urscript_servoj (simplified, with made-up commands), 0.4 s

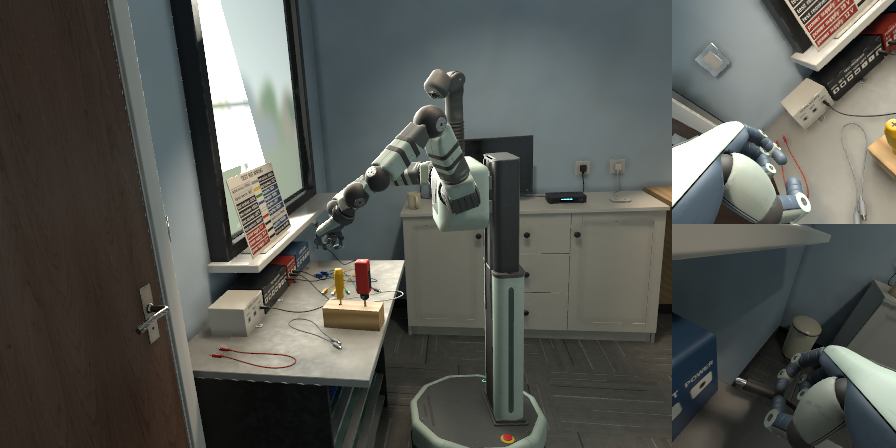R joints 91 33 54 66 67 27 62, 595 -412 58, 49 -4 -87, -20 -98 -7, 0, tips 14 31 91, 19 44 92, 5 38 52, -8 36 46. L joints 162 25 -32 106 -26 -24 -31, 482 385 305, -3 -17 -98, -99 16 0, 10, tips 15 -24 90, 14 -55 91, 5 -37 62, -8 -34 56. Torso joints 735. Base. Camera 341 1750 739, 8 -96 -25, -99 -6 -8
right: servoj([1.5848, 0.5724, 0.9365, 1.1552, 1.1703, 0.4726, 1.0738])
right: rq_move(255)
right: set_thumb([0.014, 0.031, 0.091])
right: set_index([0.019, 0.044, 0.092])
right: set_middle([0.005, 0.038, 0.052])
right: set_ring([-0.008, 0.036, 0.046])
left: servoj([2.8327, 0.4280, -0.5647, 1.8465, -0.4546, -0.4222, -0.5401])
left: rq_move(225)
left: set_thumb([0.015, -0.024, 0.090])
left: set_index([0.014, -0.055, 0.091])
left: set_middle([0.005, -0.037, 0.062])
left: set_ring([-0.008, -0.034, 0.056])
set_torso([0.735])
set_base([0.000, 0.000, 0.0000])

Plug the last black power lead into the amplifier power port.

right: servoj([1.5251, 0.4861, 0.9384, 1.0344, 1.1537, 0.4422, 1.0706])
right: set_thumb([0.015, 0.035, 0.089])
right: set_index([0.017, 0.039, 0.090])
left: rq_move(226)
left: set_middle([0.005, -0.037, 0.063])
set_base([0.000, 0.000, 0.0003])
